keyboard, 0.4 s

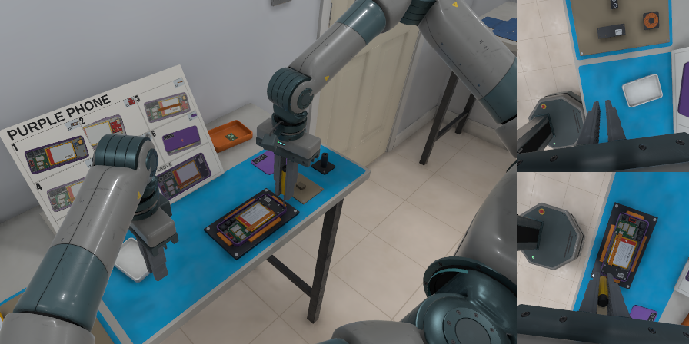R 62 618 642, 0 100 0, -80 0 60, 14. L -184 605 422, 0 100 0, -69 0 73, 13. Base. Camera 1545, 0 66 75, 100 0 0

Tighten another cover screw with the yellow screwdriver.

R> r9 s1 q13 x14
